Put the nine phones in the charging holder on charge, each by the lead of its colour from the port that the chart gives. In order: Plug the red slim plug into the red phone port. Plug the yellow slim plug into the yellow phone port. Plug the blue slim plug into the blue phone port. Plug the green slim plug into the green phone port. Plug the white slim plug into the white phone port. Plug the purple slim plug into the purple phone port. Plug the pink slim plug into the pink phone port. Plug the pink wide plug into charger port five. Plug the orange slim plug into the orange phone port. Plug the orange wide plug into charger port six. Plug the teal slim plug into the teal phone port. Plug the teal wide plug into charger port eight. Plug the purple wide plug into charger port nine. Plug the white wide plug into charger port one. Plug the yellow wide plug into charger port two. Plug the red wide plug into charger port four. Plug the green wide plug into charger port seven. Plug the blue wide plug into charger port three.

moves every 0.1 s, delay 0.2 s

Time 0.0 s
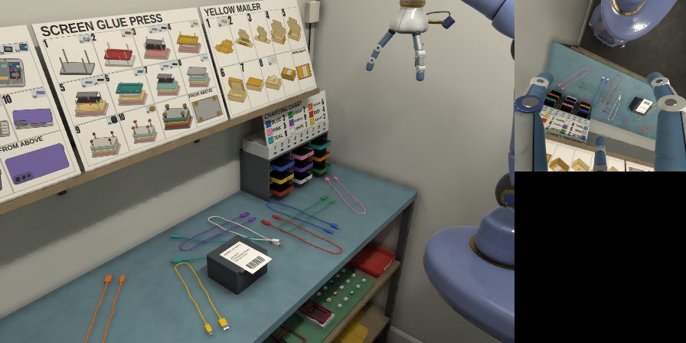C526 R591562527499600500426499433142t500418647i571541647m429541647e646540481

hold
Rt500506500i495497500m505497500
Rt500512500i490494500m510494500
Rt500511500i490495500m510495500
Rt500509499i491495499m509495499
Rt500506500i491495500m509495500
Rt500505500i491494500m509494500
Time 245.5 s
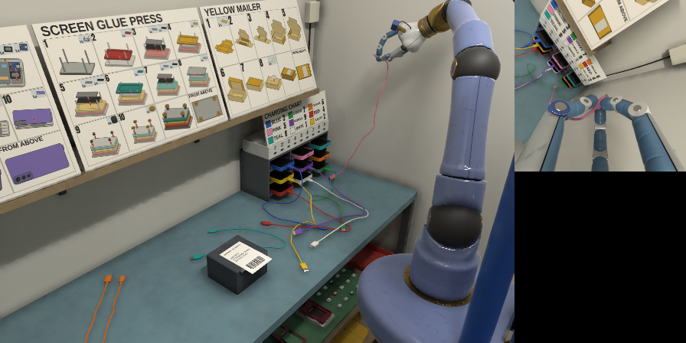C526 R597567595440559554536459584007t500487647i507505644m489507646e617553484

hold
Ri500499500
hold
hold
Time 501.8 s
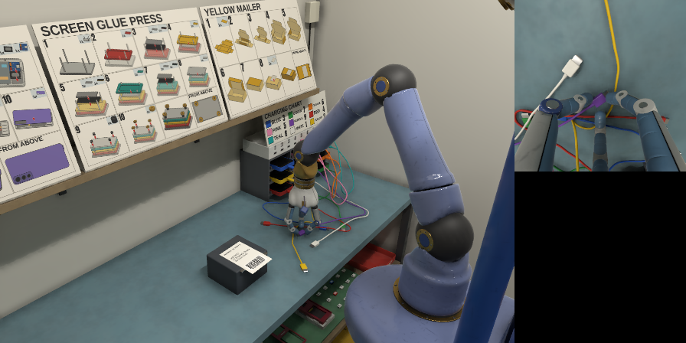C526 R532683524498600499414499552025t500479646i518509647m482510646e575562485

R500506500
R501506500
R501506500
R501505500i501501501
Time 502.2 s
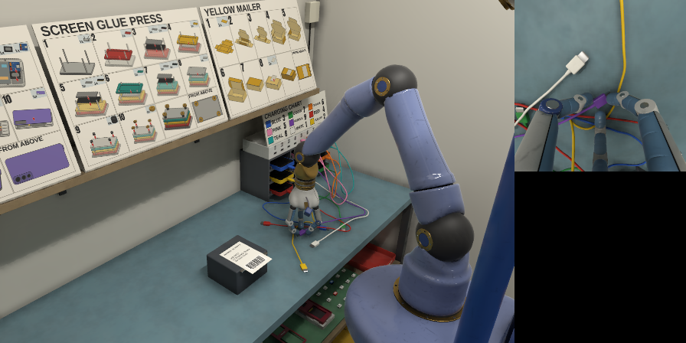C526 R532684524498600499413498548025t500479646i517509646m482510646e575563486

Ri502502502
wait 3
Ri502503503
hold
hold
R501504500500503499500i501502501m501500500
R501503499500507499500t500502499i498499499m504498498
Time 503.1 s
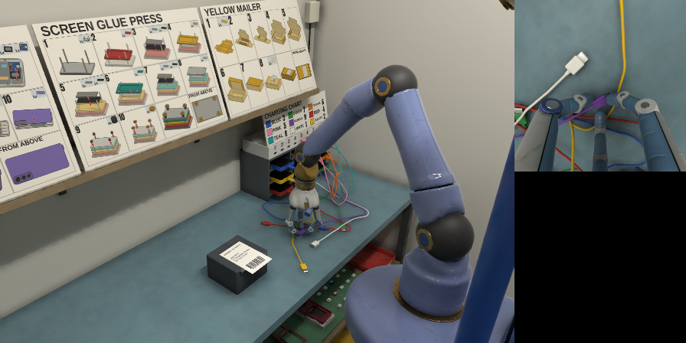C526 R532684524497600499413498549025t500479646i517509645m482510646e575563486

R500503498500507499500
R500503498500504499500i498499500m503498499
R500502499500502499500t500501500m501499500
hold
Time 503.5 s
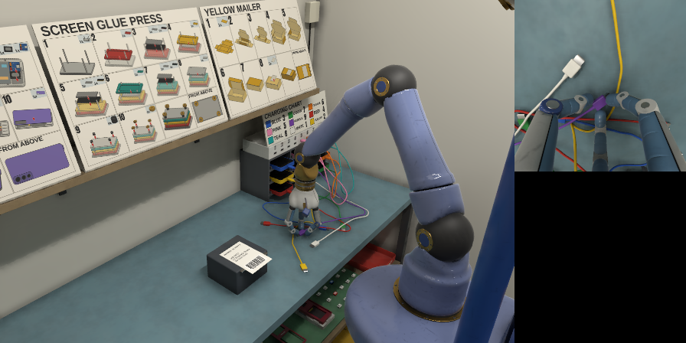C526 R531685523498600499417499555020t500481645i515509644m485509645e574562485

hold
Rt500501500
Ri499500501
hold
hold
Rt500501500m502499500
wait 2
Rt500501500i499499500
hold
Ri498499500
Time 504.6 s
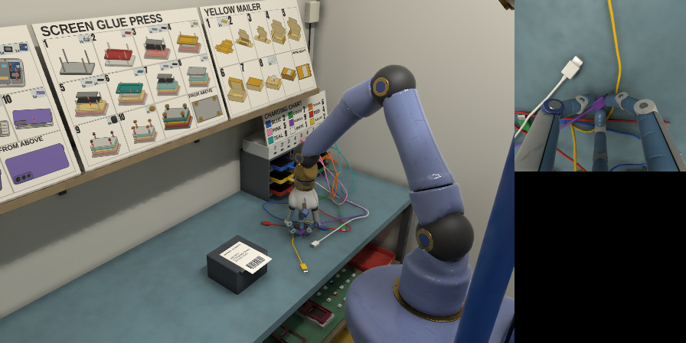C526 R531684523498600499417499556018t500482646i514508645m485508646e574562485

hold
Rt500502499m502498499
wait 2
Rt500501500i499500501m501499500
R501502500500500500500t500500501i500500501
R502501500497500505500m501500500
R503501500494500511500t500501500
R504501501490500519500
R504501501487500525500m501499500
R505500502486500528500
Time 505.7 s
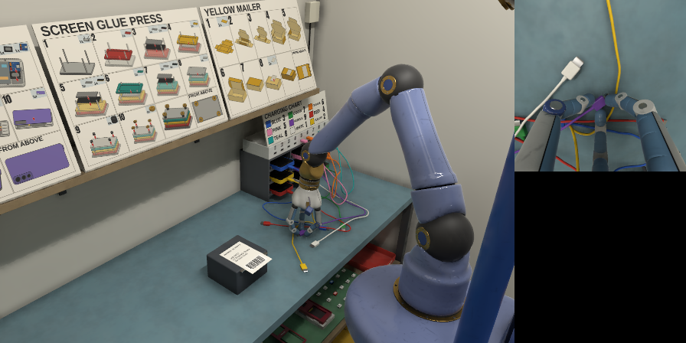C526 R532685523482598491418490556018t500483646i514508645m486509646e584564490

R504501502485500528500e571537533
R504502503485500529500
R504502503486501529500
R503502503488501526500
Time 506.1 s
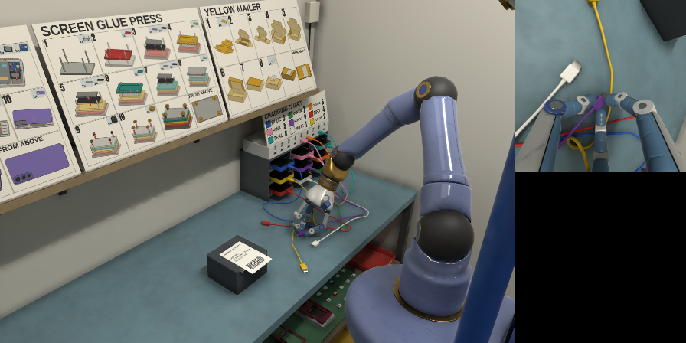C526 R533684524445579472426470560018t500484646i514508646m486509647e613578503

R502502502490500522500
R502502501492500516500
R502501501494500512500
hold
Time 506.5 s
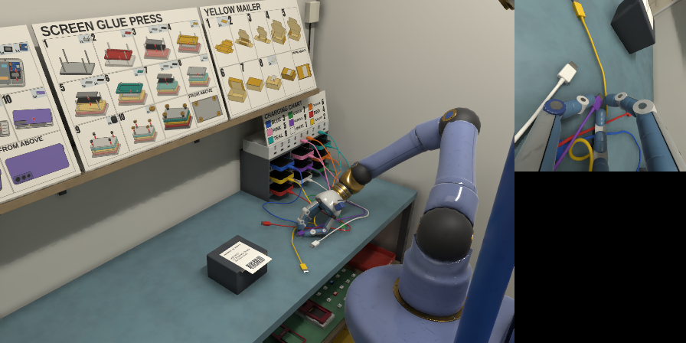C526 R534684524423551462439457566018t500483646i514508646m487509646e630598508

hold
R499501499499501501500
hold
hold
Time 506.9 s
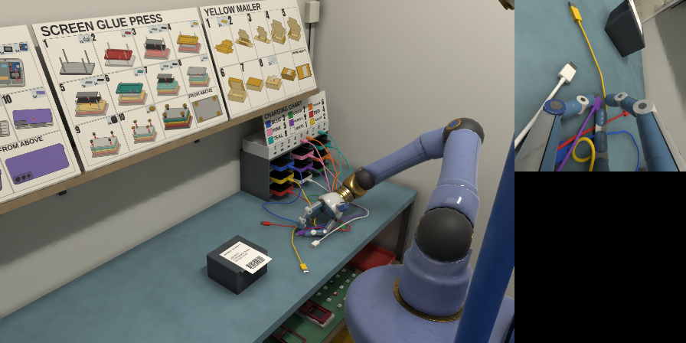C526 R534684524421547462441455567018t500482646i514508646m487509646e633602508

hold
Rt500502499i498499500m501497499
R500500500t500505498i494497498m505495497
R500497500t500508497i490495496m509493495
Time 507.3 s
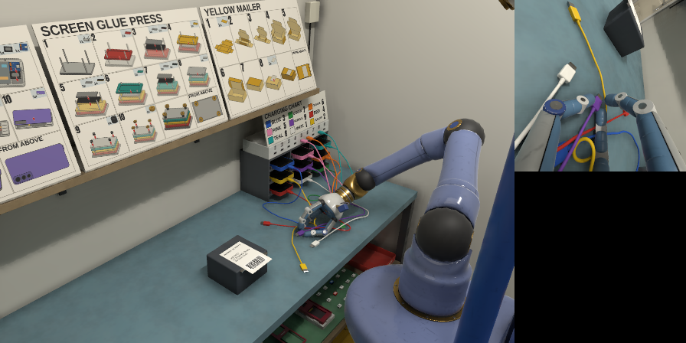C526 R534684524420547462441455568017t500483646i514508646m487510646e633602508

R499493500t500508497i492495496
R499489499t500506497i496498498m507493496
R500486499t500504498i502501501m503494498
R501490500t500503499i504502502m501495499
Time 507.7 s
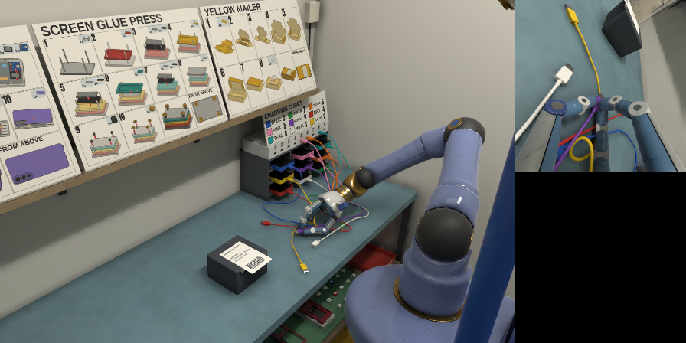C526 R533681524420547462441456568008t500485646i505503642m490510645e633600508

R500497500i504502502
hold
hold
hold
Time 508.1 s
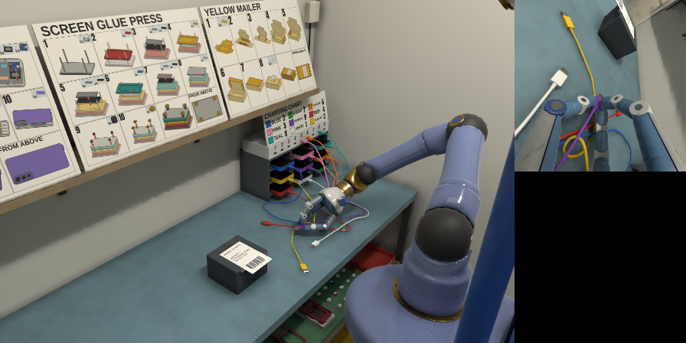C526 R534679524420547462441456568012t500484646i509505644m489510646e633598507

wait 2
R505491502501503498500
R510481505502507495500
R515471508502511492500
R519464510502513491500
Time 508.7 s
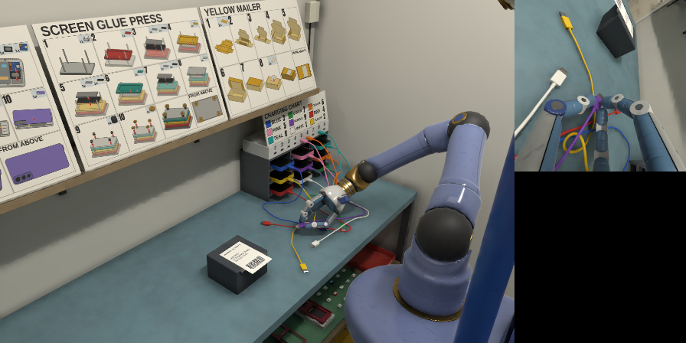C526 R536674525420550467443457570012t500484646i509505644m489510646e634593503

R522462513502515491500
R524465516501516491500i499499500m504495498
R525469520501516493500t500506498i498499499m505494497
R527474525500515495500i497498498m506494496
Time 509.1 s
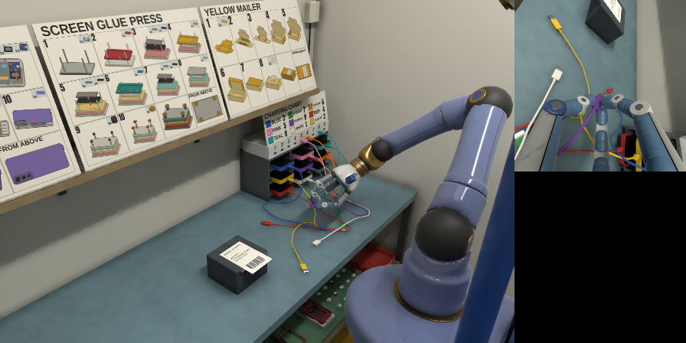C526 R546659532423562486455462581012t500484646i509505644m489510646e633572487

R528478528500515497500t500507497i496498498m507493496
R529481530500515498500t500508496i496498498m507492495
R530483531499515498500m507491495
R529483531499516498500t500507497i499500500m505491496
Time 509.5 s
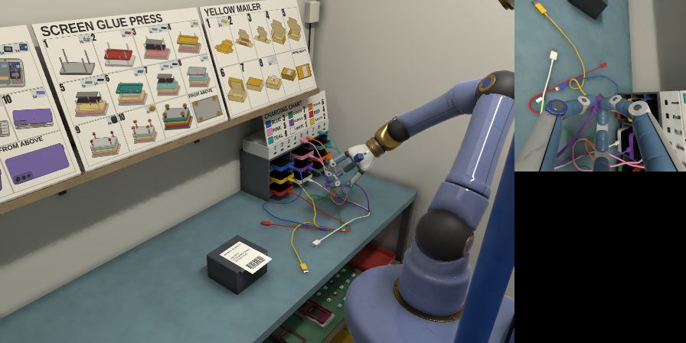C526 R559648544426567504473464589008t500485646i506503642m491510645e632563477

R529482531500516498500t500507497i499499500m506490496
R529482531500515498500
R527484533500515499500i501500500m505491496e500499499
R524486536500515500500t500508496i500500499m505490495
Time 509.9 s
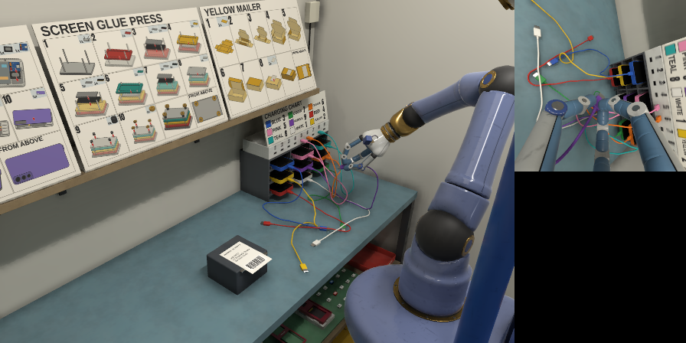C526 R574640560431569522496466594007t500485646i504502642m491510645e630560474

R520488540501514501500
R515491543501512502500
R510494544502511504500
R506497545504510505500
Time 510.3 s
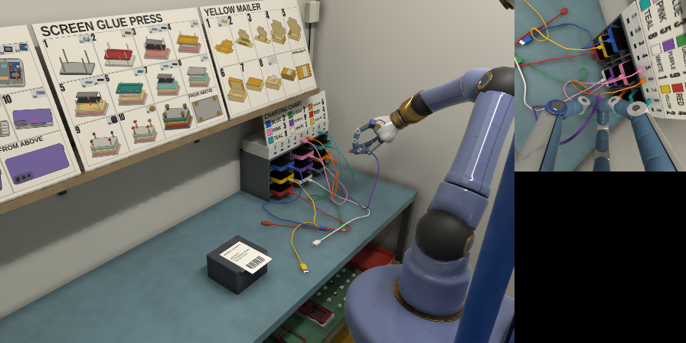C526 R582635576435568534513466593006t500485646i504502641m491510645e630563479

R505498546504510505500
R504498547504510506500
R500501546505509506500
R495505545506509507500
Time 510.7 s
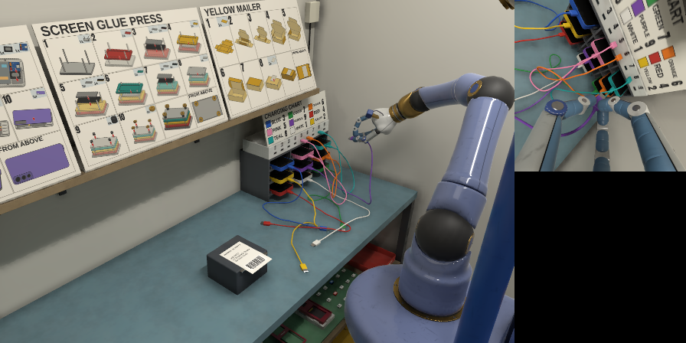C526 R585634599436560548531464588006t500485646i504502641m491510645e631572489

R488511543506508508500
R483515539507506508500
R479514532506504506500m504489496
R479511524504503504500
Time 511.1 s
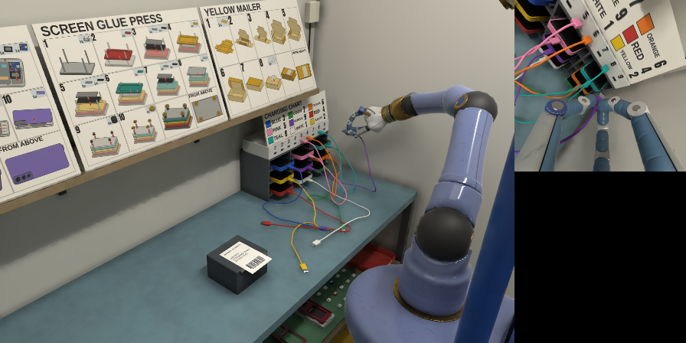C526 R581638616435550557543462582007t500485646i504502641m491510645e630585501

R481507517
R486504512
R492502506t500507497i501501502m503490497
R497501502t500504498i505503503m500492499
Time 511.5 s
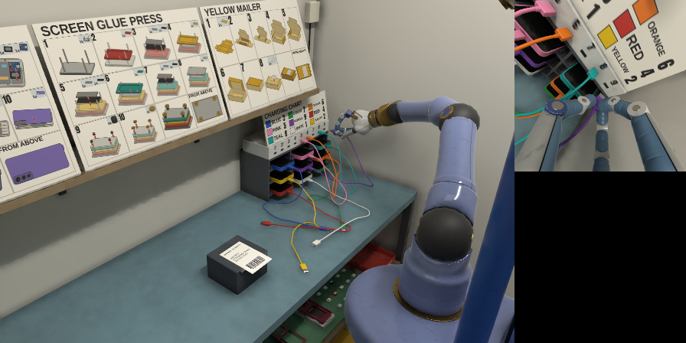C526 R574641624435546560546461580007t500484646i504502641m490510645e625592508

Ri505503503m499493499
hold
Rt500504499m503495498
hold
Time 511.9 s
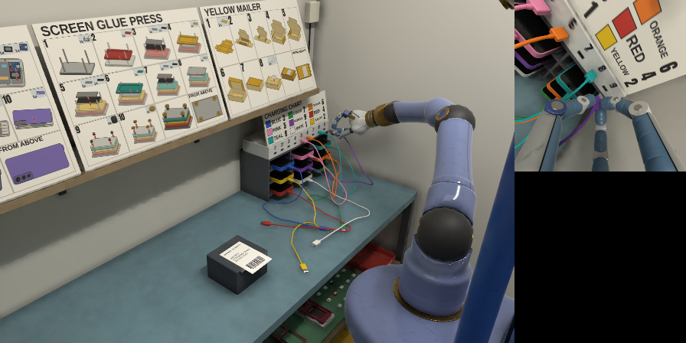C526 R573641625435546561546460579012t500484646i509505644m486508647e625593508

hold
Rm505496497
hold
hold
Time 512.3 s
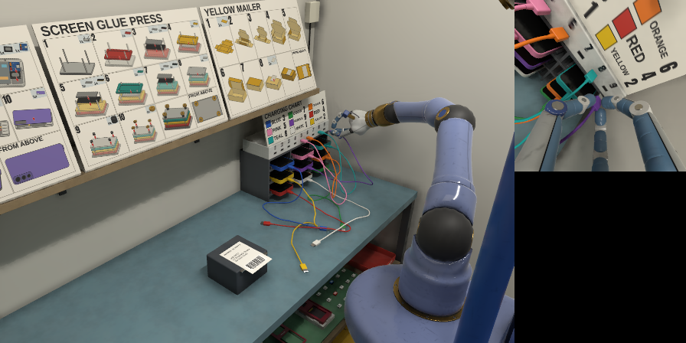C526 R573641625435546561546460579012t500484647i509505644m487509647e625593508

R497498502501498498500
R495497504501495496500
R494499505
R495500504
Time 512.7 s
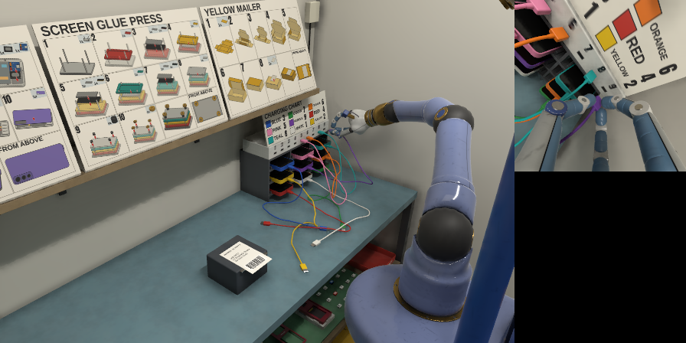C526 R572641626434547559542458581012t500484647i509505644m488509646e622594509

R497499502
Rm504497498
hold
hold
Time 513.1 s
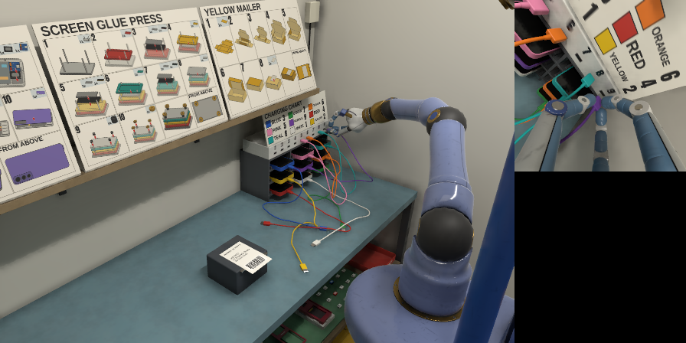C526 R571641627434548558541458581012t500484647i509505644m488509646e621595511

hold
hold
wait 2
R498501500498501500500t500504498i499499500m505495497
R497501501496502499500i499499499m506495497
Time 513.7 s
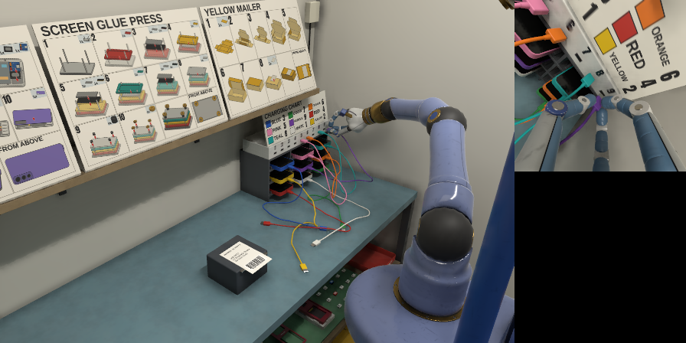C526 R571641627434548558541458581012t500484647i509505644m488510646e621595510

R497500502497501499500t500505498i498499499
R497499502
R498500502m504494498
R498500502
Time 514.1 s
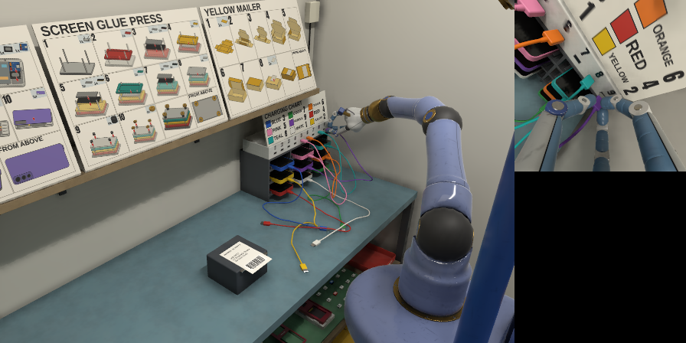C526 R569641627435550557542461582010t500484646i508504643m490510646e618595511

R498501502
R497501502t500507497i498499499m506493496
R497501502t500508496i497498498m507492495
R497501503t500509496i496497498m509492495
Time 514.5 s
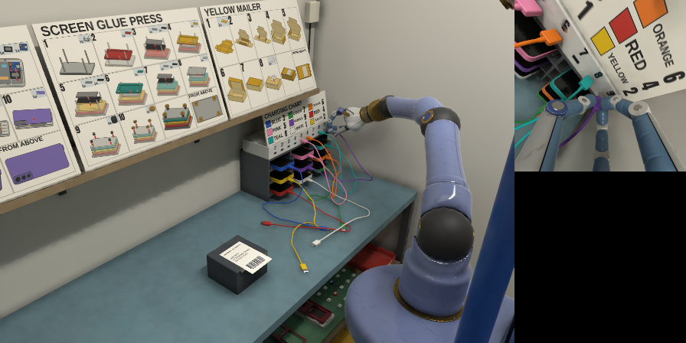C526 R569641628435550557542461582009t500484646i507504643m490510646e617596512

Rt500510495i495497497m509491494
Rt500512495i495497498m510490494
R497500502t500512494i496498497
Ri497499499m509489494
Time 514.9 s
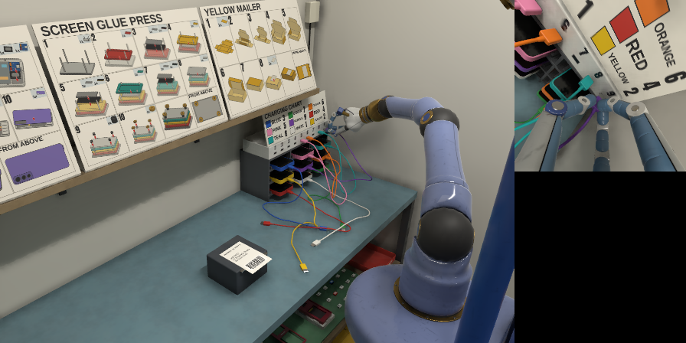C526 R569641628435551557542461582005t500485646i502501640m491510645e617596512

hold
hold
hold
hold
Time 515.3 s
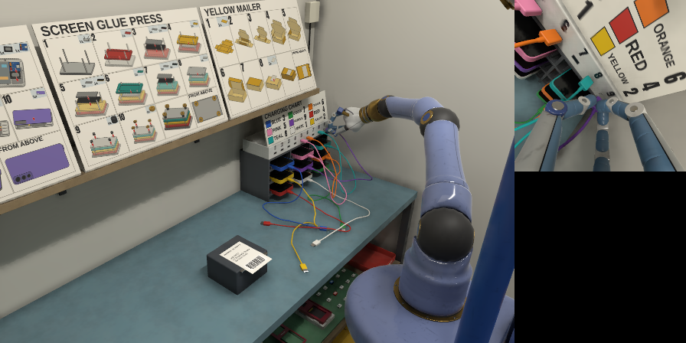C526 R569641628435551557542461582004t500485646i502501641m491510645e617596512

R498501501
R499501501m509488494
R499502501
R499502501
hold
R498501501i497499497m509487493
R497501502
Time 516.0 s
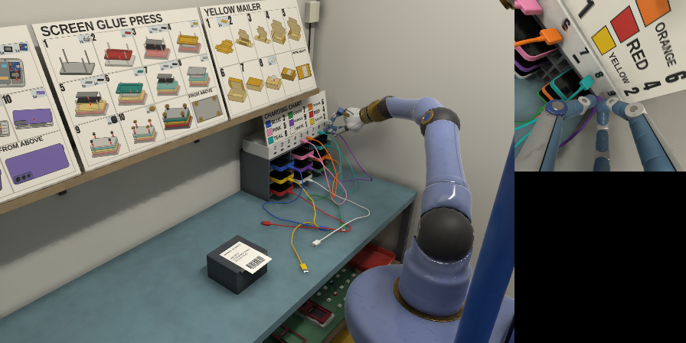C526 R569642628435550557542461582004t500485646i502501641m491510645e617596512

R496501502
R497501502
Ri498500500
hold
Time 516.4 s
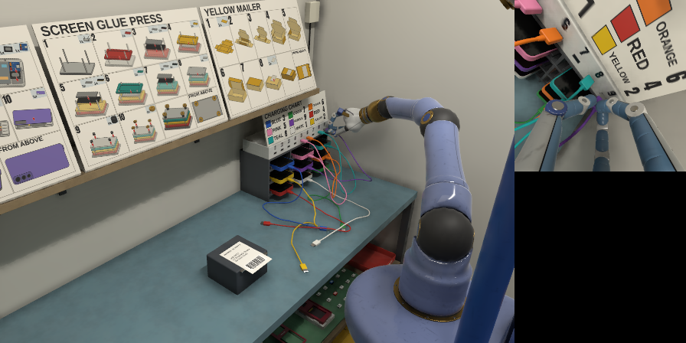C526 R569642628435550557542461582004t500485646i501500639m491510645e617596512

Rm509487494
hold
Rm509486493
R498500501
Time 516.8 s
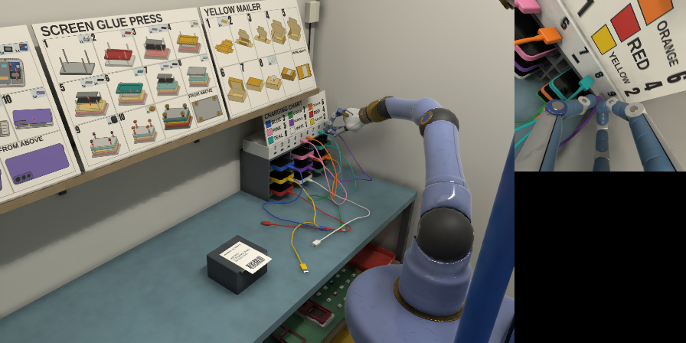C526 R569642628435550557542461582004t500485646i501501640m490510646e617596512

hold
hold
hold
hold
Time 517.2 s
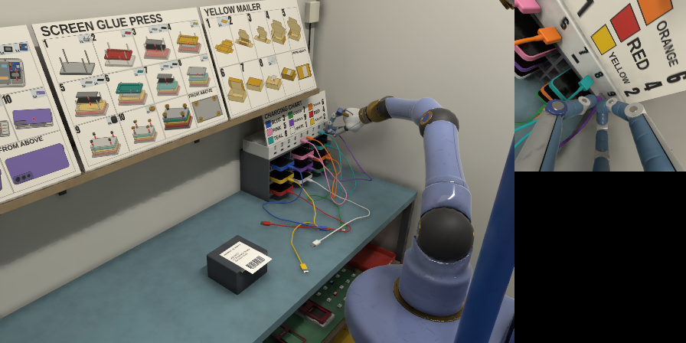C526 R569642628435550557542461582004t500485646i501500640m490510646e617596512

R497500501t500516492i493497495m516481487
R496501502501500501500t500518490i491495493m518480485
R496501502
R495501503i493496494m519480484
R494501503501500501500
R494502503i494497496m518480485
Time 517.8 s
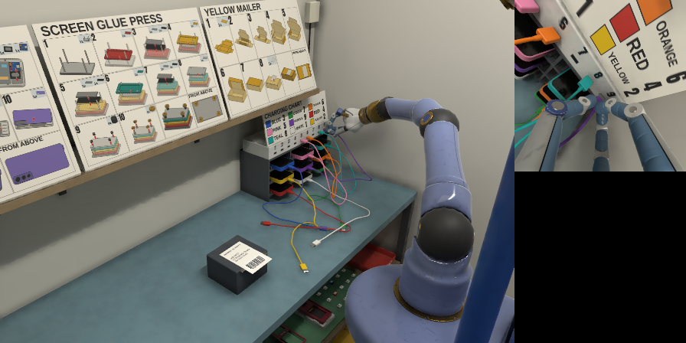C526 R568642629435550558543461582004t500486645i499499639m490509646e617597513

R493502503501500501500
R493502504
R494502503
R495502502500500501500
